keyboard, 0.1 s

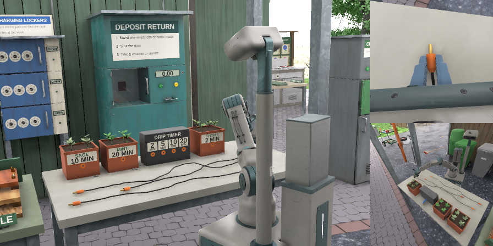R 385 557 2057, 44 82 37, 64 0 -77, 14. Base. Camera 602, -1 20 98, 100 4 0

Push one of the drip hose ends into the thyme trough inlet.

> a7 r10 s5 q4 x13
